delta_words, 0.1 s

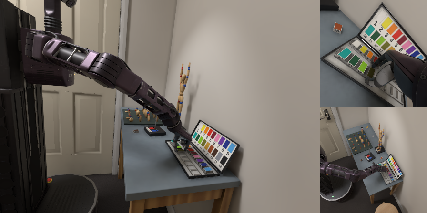R 135 324 608, 0 100 1, 97 0 25, 21, tips 12 15 104, 13 61 105, 6 37 53, -8 35 48, -18 35 43. Base. Camera 345, 3 22 97, 99 -12 0

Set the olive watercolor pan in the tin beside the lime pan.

R left 12 up 11 near 4 open 5t500498500i500504500m500499506r500499503l500499503 B500500500
